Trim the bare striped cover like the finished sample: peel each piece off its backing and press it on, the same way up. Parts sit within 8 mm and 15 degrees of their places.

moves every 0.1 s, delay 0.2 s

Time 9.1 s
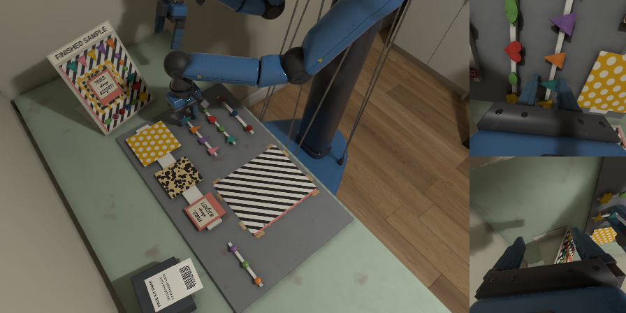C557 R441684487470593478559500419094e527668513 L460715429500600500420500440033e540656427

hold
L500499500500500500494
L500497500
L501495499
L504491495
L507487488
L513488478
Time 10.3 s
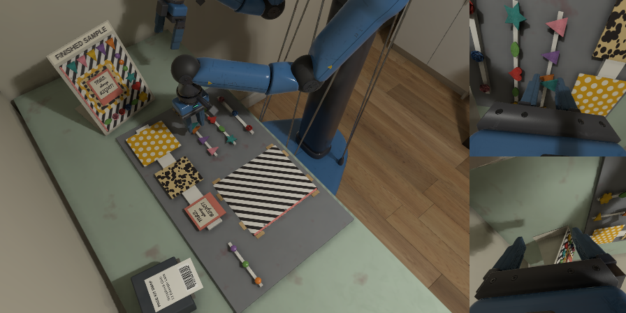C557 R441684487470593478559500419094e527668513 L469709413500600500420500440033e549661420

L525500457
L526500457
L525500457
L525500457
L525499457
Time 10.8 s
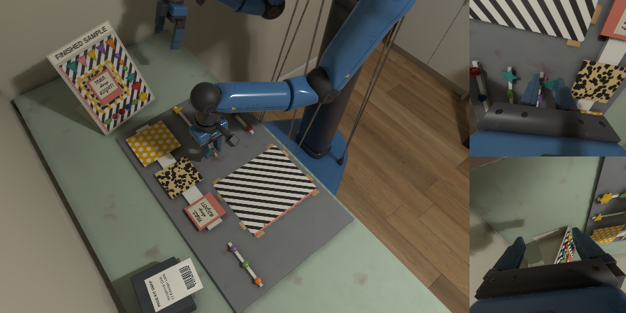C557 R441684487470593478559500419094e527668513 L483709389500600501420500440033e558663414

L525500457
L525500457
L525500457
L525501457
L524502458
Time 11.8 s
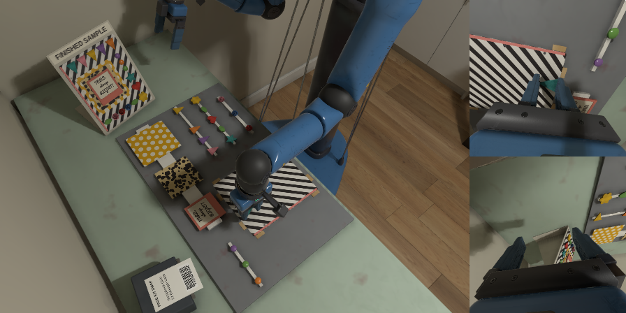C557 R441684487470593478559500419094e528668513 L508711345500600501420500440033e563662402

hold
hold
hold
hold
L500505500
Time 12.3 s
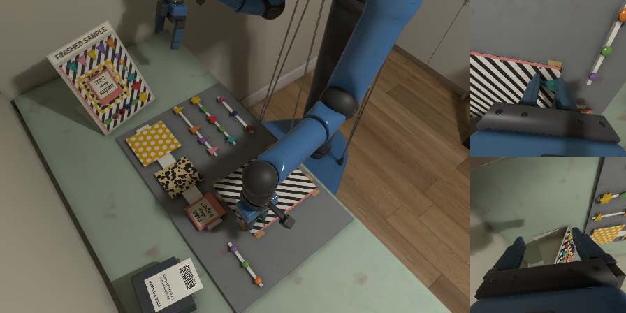C557 R441684487470593478559500419094e528668513 L511713341500600500420500440033e564662400

L501510500
L501509500
L500506500500500500510
L500503500500500500506
hold
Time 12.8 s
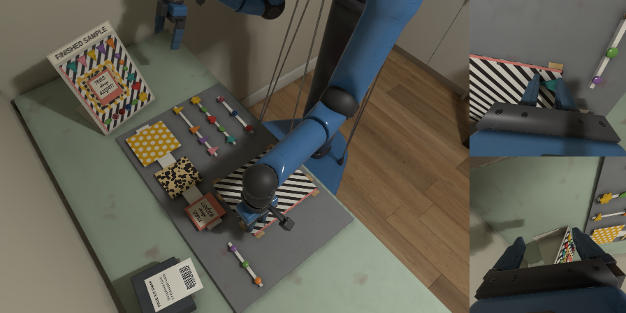C557 R441684487470593478559500419094e528668513 L511716341500600500420500440033e564662400

hold
L499500500
L499496500
L499491498499500500474
L498491490493500501500
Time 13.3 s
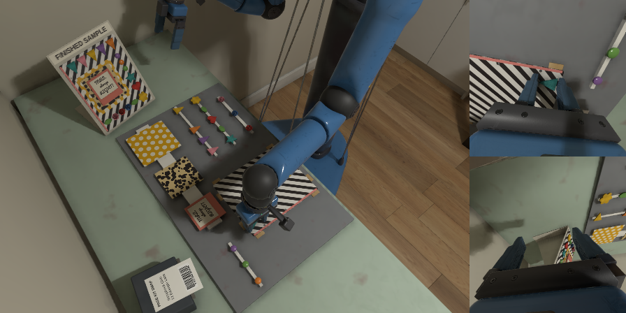C557 R441684487470593478559500419094e528668513 L511716341500600500420500440039e564662400

L496495483488500502500
L497498487491500501500
hold
hold
L500500500500500500494
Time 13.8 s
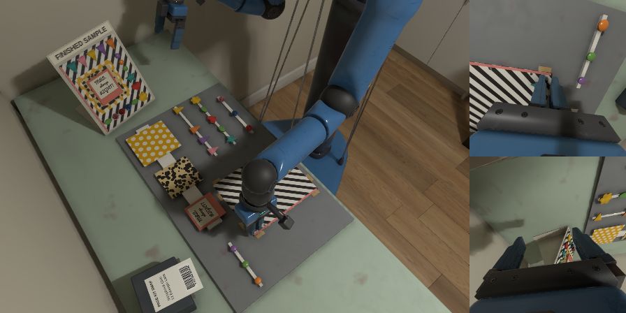C557 R441684487470593478559500419094e527668513 L509713336498599488420492441013e564663401

hold
hold
hold
hold
hold
hold
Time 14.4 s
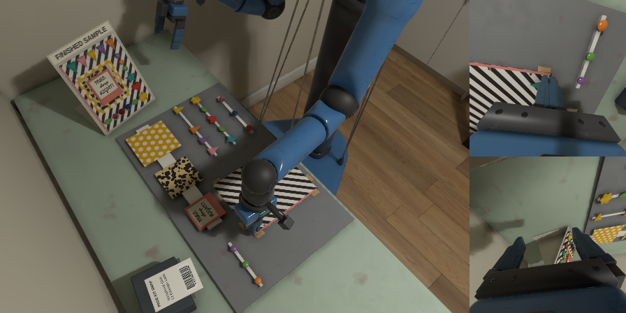C557 R441684487470593478559500419094e527668513 L509713336498599488420492441004e564663401

L500502500
L500505500
L500506500
L500505500
L501500501
L501497500
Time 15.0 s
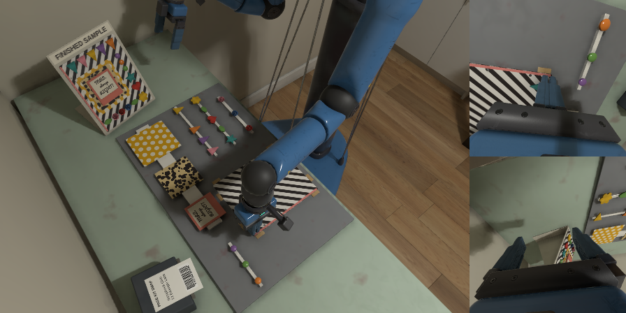C557 R441684487470593478559500419094e528668513 L509715336498599488420491441004e564662401

L500498499
L499502500
L500505501
L500506501
hold
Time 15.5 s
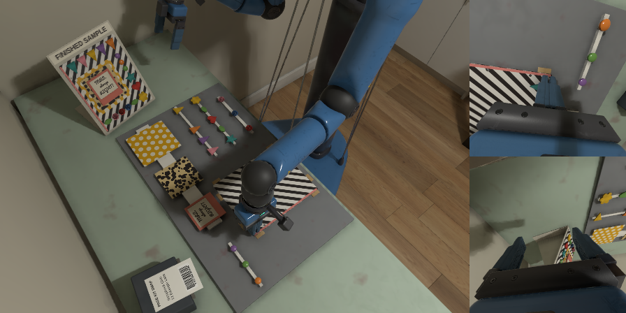C557 R441684487470593478559500419094e528668513 L509715335499599488420492441004e564663401

hold
hold
L500499500
L500491501500500500540
L498485506500500500540
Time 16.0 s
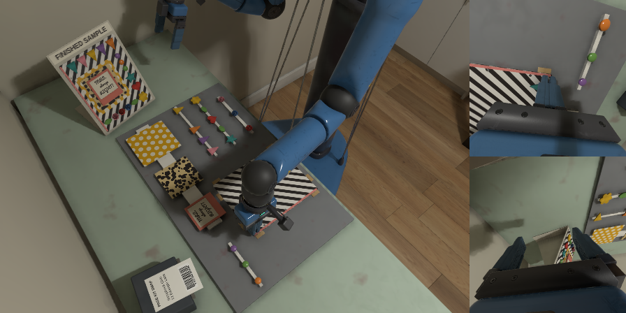C557 R441684487470593478559500419094e528668513 L509715336499599488420492441004e564663401

L495485514501500500540
L490487524501500500540
L486490533502500500529
L483495540
L481498544503500500500
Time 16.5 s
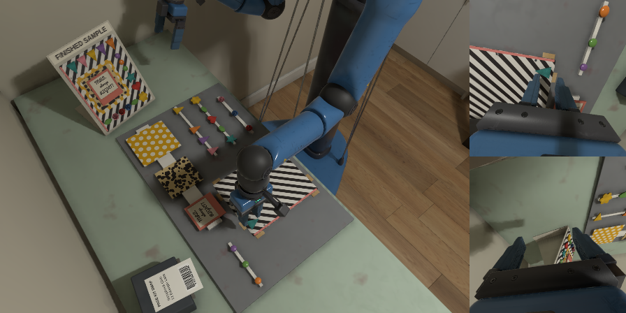C557 R441684487470593478559500419094e527668513 L505708346498599489420492441044e564663405

L480499546503500499500
L480499546503500499500
L480500546503500500500
L480500546503500500500
L480500546503500500500
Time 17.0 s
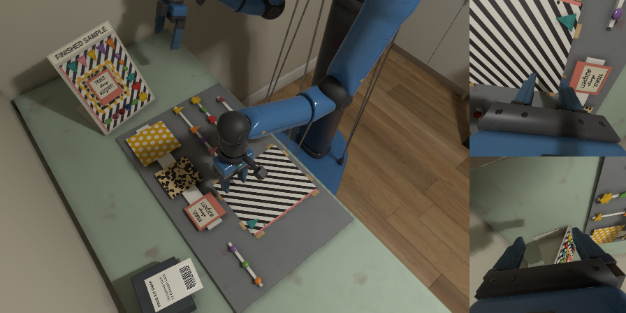C557 R441684487470593478559500419094e527668513 L494707371499600494420496440047e563665412

L481501545504500500500
L483501542
L484501537503500500500
L488501526
L493501516
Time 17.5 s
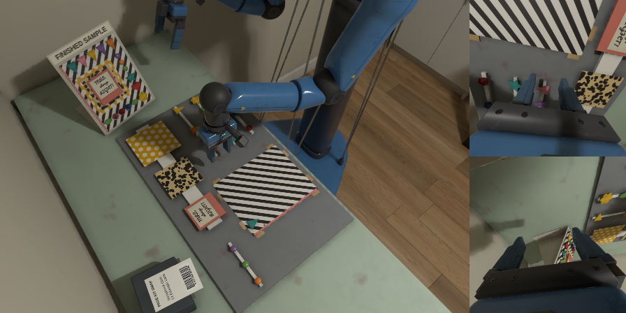C557 R441684487470593478559500419094e527668513 L485707392500600498420499440047e560664417

L497501508501500500500
hold
hold
hold
hold
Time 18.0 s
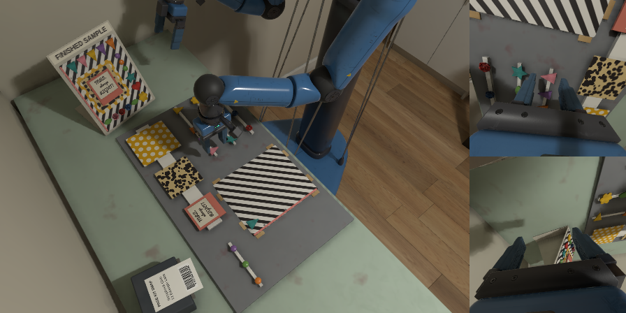C557 R441684487470593478559500419094e528668513 L482708399500600500420500440047e558664418

L499506500
L499512500
L500514500
L500513500
L500509500
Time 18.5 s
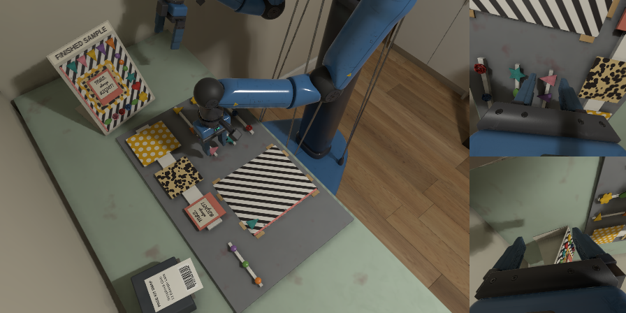C557 R441684487470593478559500419094e528668513 L482711399500600500420500440047e559664418

L500504500
L500501500
hold
L500500500500500500481
hold
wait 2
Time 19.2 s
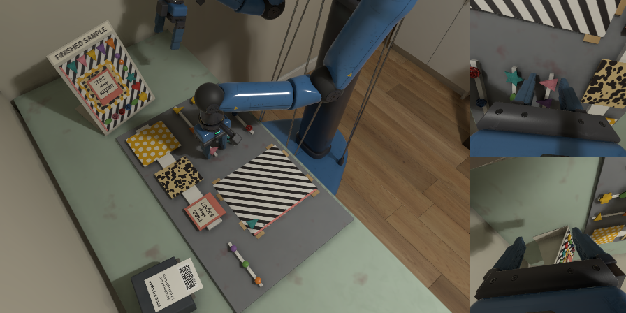C557 R441684487470593478559500419094e527668513 L482715399500600500420500440047e559664418

hold
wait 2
L500498500500500500494
L501495499
L503490494
L506487488
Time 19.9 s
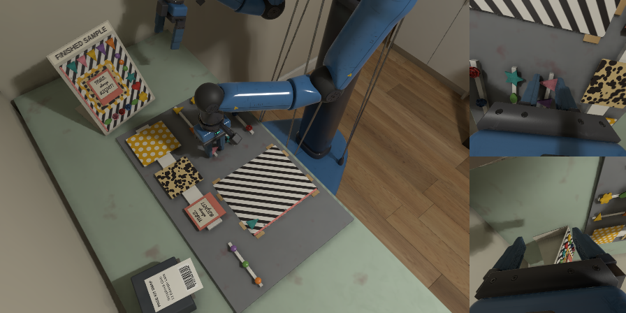C557 R441684487470593478559500419094e528668513 L482714399500600500420500440033e559664418

L510488478
L515491468
L518494461
L520498457
L521499455
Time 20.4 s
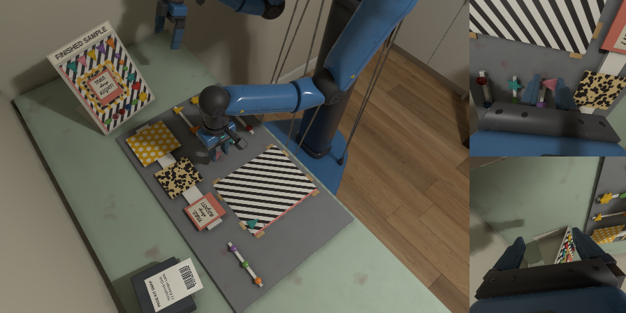C557 R441684487470593478559500419094e528668513 L487709389500600500420500440033e560664416

L520500455
L520501456
L520502457
L519503460
L516505464
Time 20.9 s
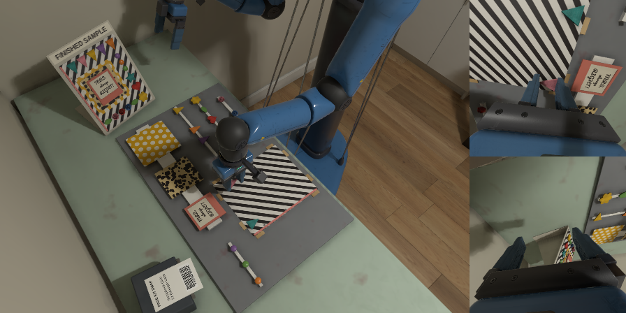C557 R441684487470593478559500419094e528668513 L498709365500600501420500440033e562664409

L511506474
L508507484
L504505493
L501501498
hold
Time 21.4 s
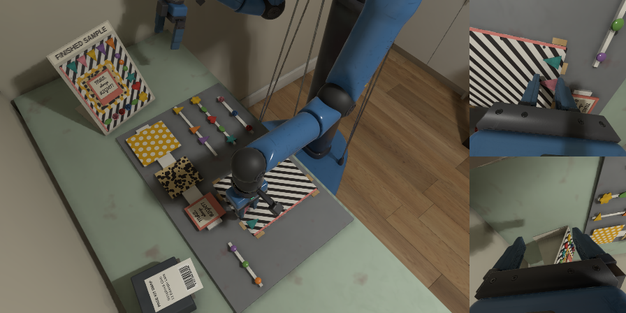C557 R441684487470593478559500419094e528668513 L505712347500600500420500440033e562662402

hold
hold
L500506500
L500511500
L500509501
L500505501500500500510
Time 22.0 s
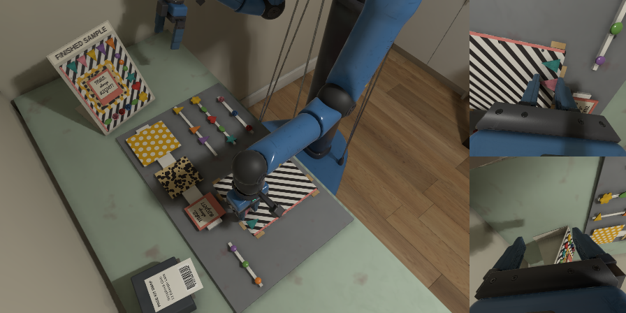C557 R441684487470593478559500419094e528668513 L505713347500600500420500440033e562662402

L500503500500500500506
hold
hold
L500499500
L500494500
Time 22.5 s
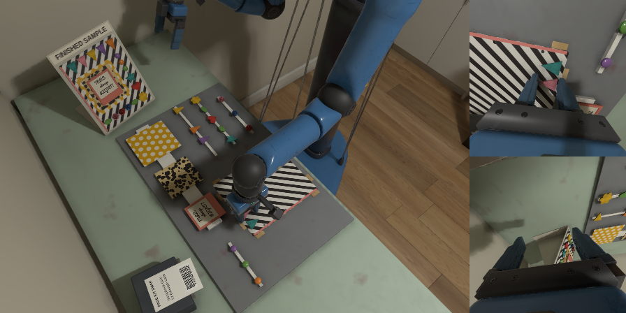C557 R441684487470593478559500419094e528668513 L505716347500600500420500440039e563663403

L500490499499500501474
L498492490493501501500
L496496482488501501500
L496498487491500501500
hold
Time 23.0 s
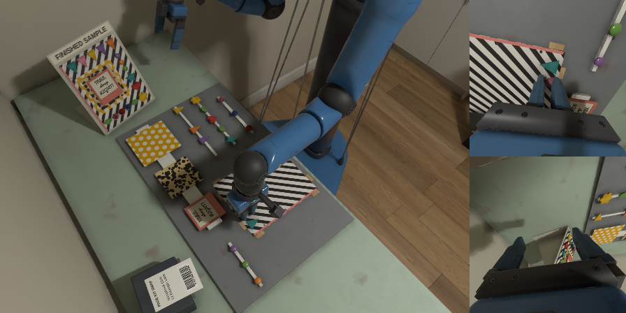C557 R441684487470593478559500419094e528668513 L505713344499600493419495441013e563663403

hold
L501500500500500500494
hold
hold
hold
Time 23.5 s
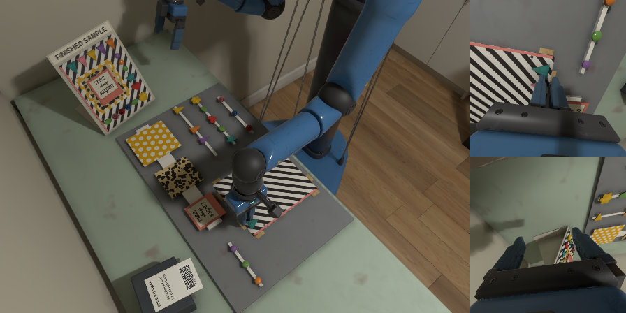C557 R441684487470593478559500419094e527668513 L504713342499599488420492441012e563663404

hold
L500502500
L500505500
L500506500
L500505500
L500499500
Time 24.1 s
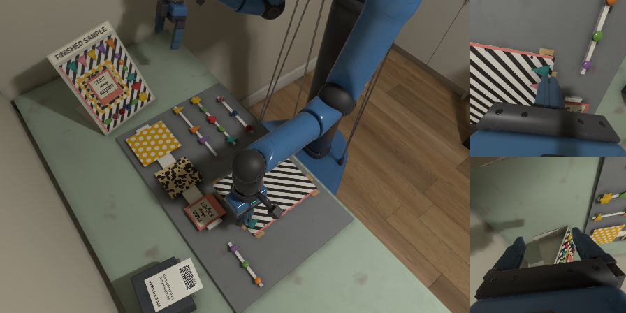C557 R441684487470593478559500419094e528668513 L504714342499599488420492441004e563663404

L500496500
hold
L500501500
L500505500
L500506500
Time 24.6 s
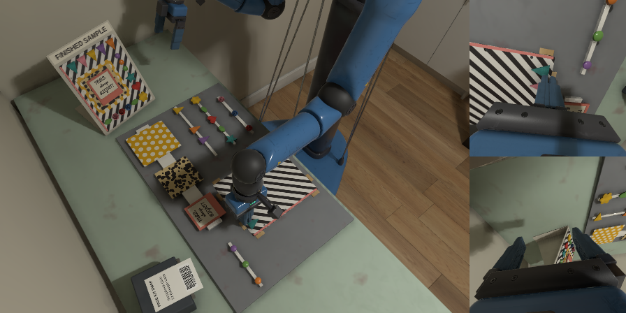C557 R441684487470593478559500419094e528668513 L504714342499599488420492441004e563663404

L500505500
hold
hold
L500497500
L500490501500500500540
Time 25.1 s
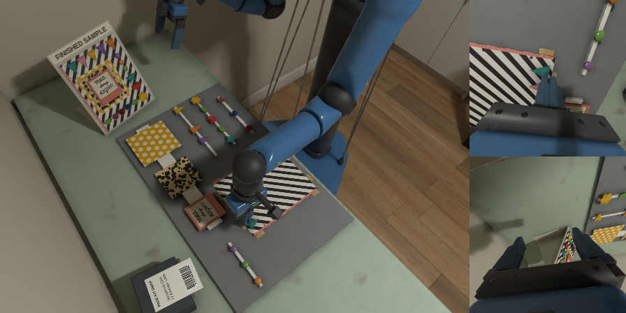C557 R442684488470593478559500419094e528668513 L504715342498599488420491441004e563663403

L497485506500500501540
L493485514500500500540
L488488525501500500540
L482491534501500500536
L477495541501500500500
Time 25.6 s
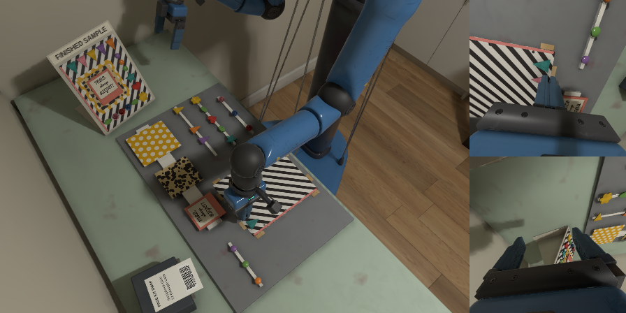C557 R441684487470593478559500419094e527668513 L502709346498599488420492441018e562663406

L475497546502500500500
L474499548502500500500
L475500547502500499500
L475500547503500500500
L474499547
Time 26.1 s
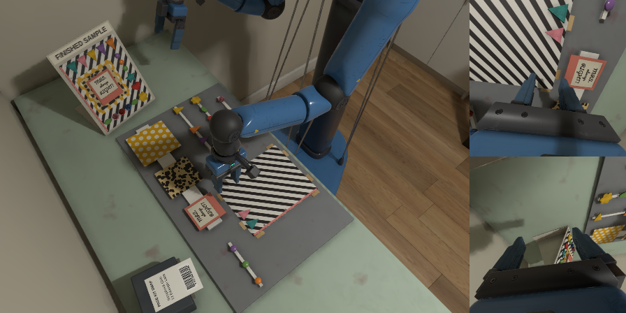C557 R441684487470593478559500419094e527668513 L489707371499600490420493441047e559663412

L474500547502500500500
L475500547502500499500
L475500547503500500500
L474499548
L475500548502500500500
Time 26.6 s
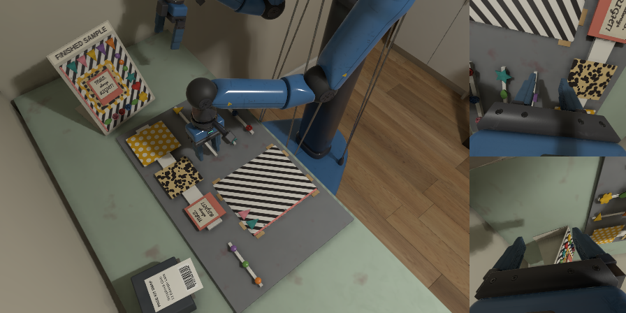C557 R441684487470593478559500419094e528668513 L475707397500600494420496441047e551661418

L475500547502500500500
L475500547503500500500
L475499547
L476500543502500500500
L480501537
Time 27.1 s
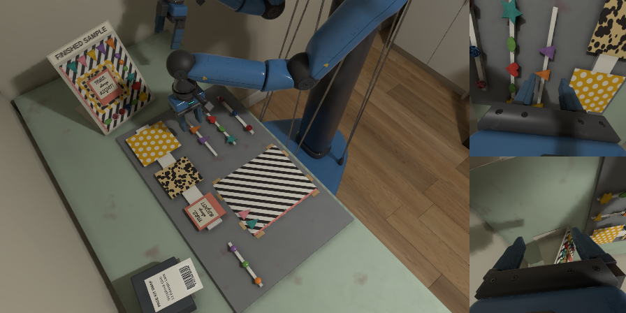C557 R441684487470593478559500419094e528668513 L463707420500600497420498440047e542657424

L486501527
L491500517501500501500
L495500508
L499500502501500500500
hold
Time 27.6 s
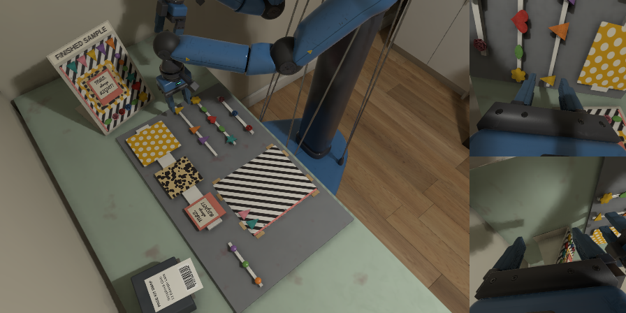C557 R441684487470593478559500419094e527668513 L453708438500600499420499440047e532651431

hold
hold
L500506500
L500512500
L500514500
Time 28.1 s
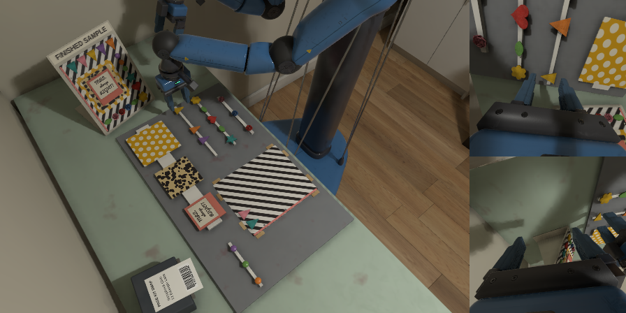C557 R441684487470593478559500419094e528668513 L453708439500600500420500440047e532651431

L500513500
L500509500
L500505500
hold
hold
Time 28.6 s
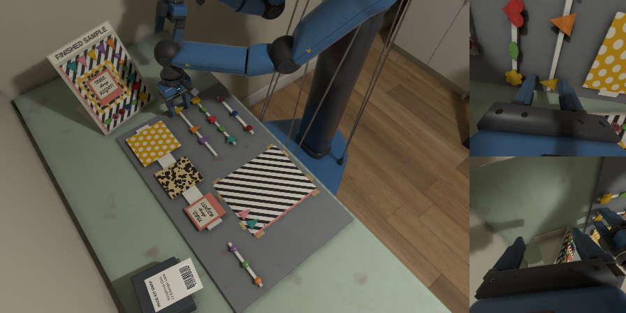C557 R441684487470593478559500419094e528668513 L452715439500600500420500440047e532650431

L500500500500500500481
hold
hold
hold
hold
hold
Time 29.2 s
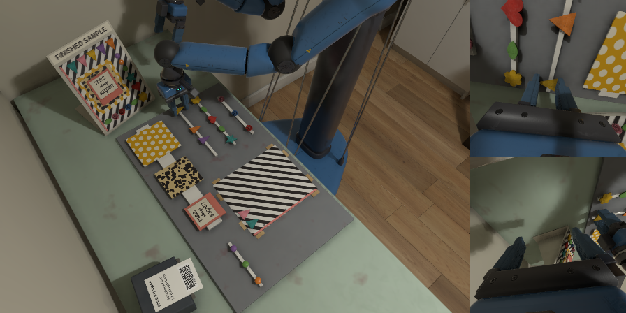C557 R441684487470593478559500419094e528668513 L452715439500600500420500440033e532650431

L500499500500500500494
L500498500
L501495499
L504491494
L508487487
L514488476
L519490466
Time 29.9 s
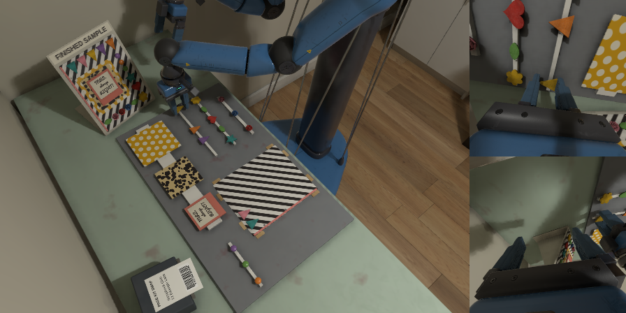C557 R441684487470593478559500419094e527668513 L453712437500600500420500440033e534652430

L524494459
L526498455
L527500453
L527500453
L526500454
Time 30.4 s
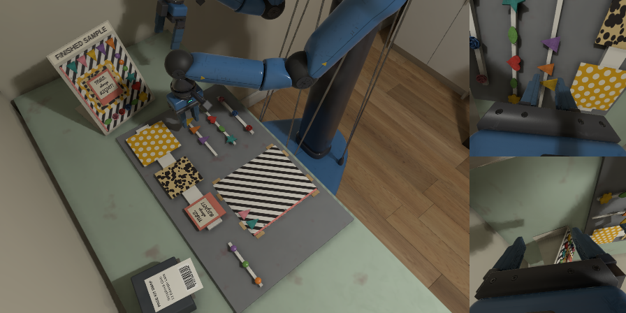C557 R441684487470593478559500419094e527668513 L464708419500600500420500440033e543658423

L526500454
L527500454
L527500454
L527500454
L526500454
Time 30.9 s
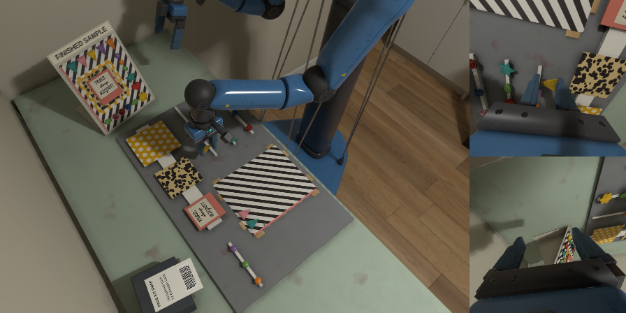C557 R441684487470593478559500419094e527668513 L480708390500600500420500440033e556663414

L526501454
L526502454
L524504457
L521505462
L516506473
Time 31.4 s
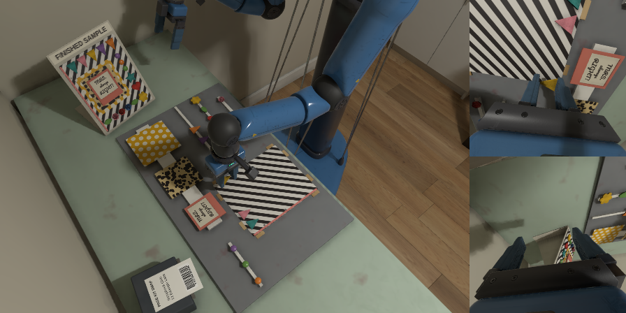C557 R441684487470593478559500419094e528668513 L493709367500600501420500440033e560663409

L510507484
L504505493
L501501498
hold
L500500500
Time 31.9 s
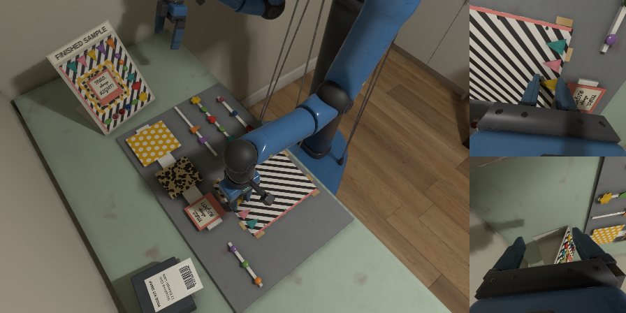C557 R441684487470593478559500419094e528668513 L501712354500600500420500440033e562663405

hold
hold
hold
L500505500
L500510500
L500509500
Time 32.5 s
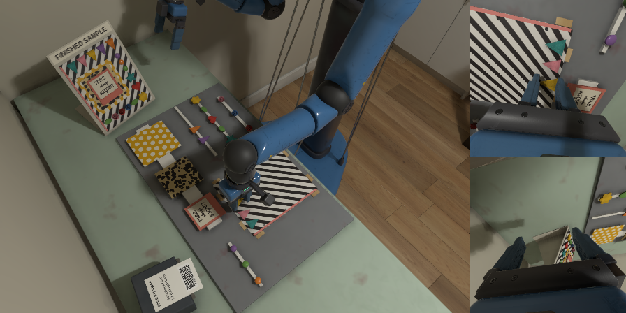C557 R441684487470593478559500419094e528668513 L501712354500600500420500440033e562663405

L500506500500500500510
L500503500500500500506
hold
hold
hold
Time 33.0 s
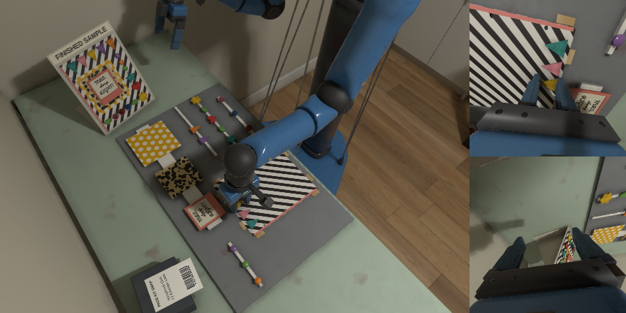C557 R441684487470593478559500419094e528668513 L500716354500600500420500440033e562663405

hold
L501499500
L501494500
L500490499499500500474
L497491490493500501500
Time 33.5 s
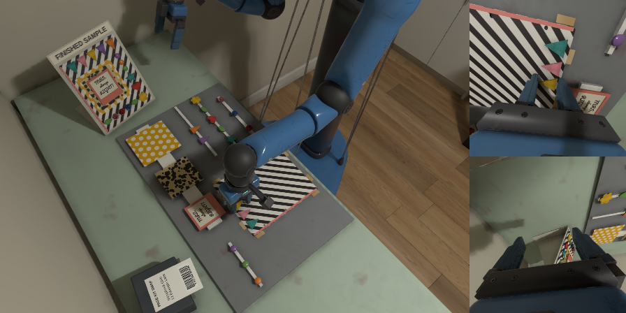C557 R441684487470593478559500419094e528668513 L501716354500600500420500440039e562663405

L495495482488500502500
L497498487491500501500
hold
L500500499
L500500500500500501494
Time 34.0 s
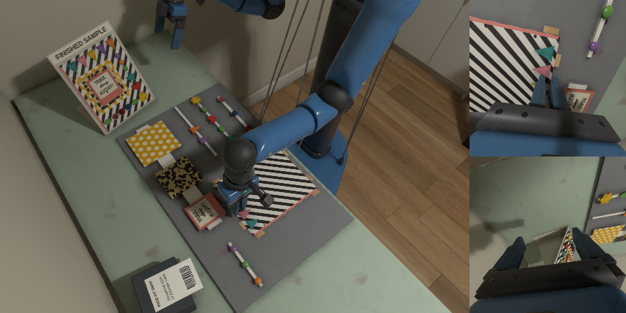C557 R441684487470593478559500419094e528668513 L499713349499599488420492441013e562663406

hold
hold
hold
hold
L500502500
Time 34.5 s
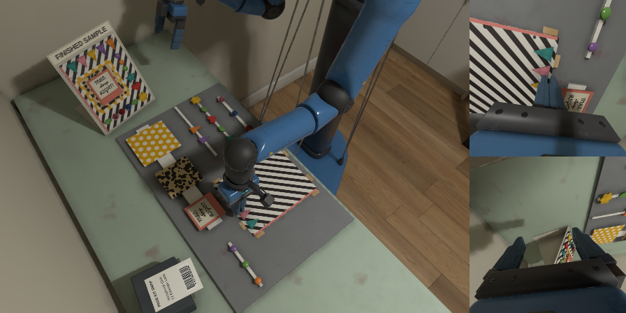C557 R441684487470593478559500419094e528668513 L499713349498599488420491441004e562663406

L500505500
L500506500
L500505500
L500500500
L500495500
